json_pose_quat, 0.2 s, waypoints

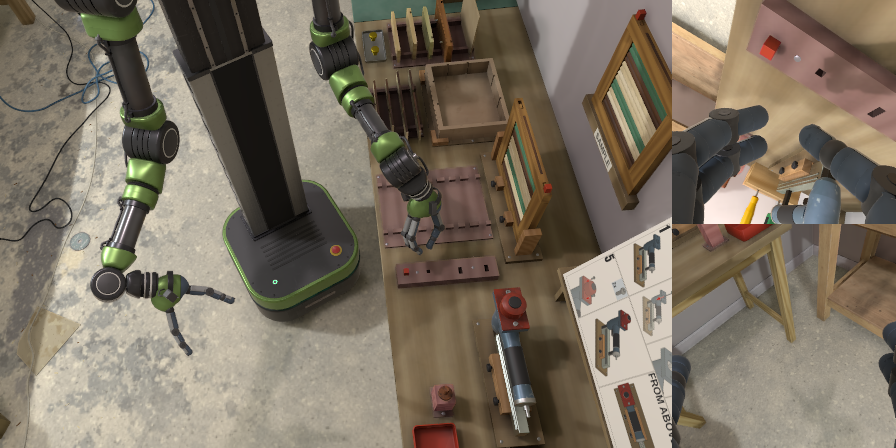R 516 -348 186, 74 37 -56, 41 -91 -6, 126, tips 0 -75 146, 12 74 147, -12 74 147. L 575 211 132, 50 -29 -82, 8 96 -28, 21, tips 0 19 146, 12 -19 146, -12 -18 147. Base. Camera 1074 -216 1395, -46 18 -87, 48 88 -7
{"right": {"position": [0.516, -0.348, 0.186], "rotation": [0.122, -0.867, -0.171, -0.452], "gripper": 0.126, "thumb": [0.000, -0.075, 0.146], "index": [0.012, 0.074, 0.147], "middle": [-0.012, 0.074, 0.147]}, "left": {"position": [0.575, 0.211, 0.132], "rotation": [0.263, 0.001, 0.953, -0.150], "gripper": 0.021, "thumb": [0.000, 0.019, 0.146], "index": [0.012, -0.019, 0.146], "middle": [-0.012, -0.018, 0.147]}, "base": [0.000, 0.000, 0.000]}

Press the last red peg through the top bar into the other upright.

{"right": {"rotation": [0.121, -0.867, -0.171, -0.452]}, "left": {"position": [0.574, 0.166, 0.076], "rotation": [0.263, 0.003, 0.954, -0.144], "middle": [-0.012, -0.018, 0.146]}}
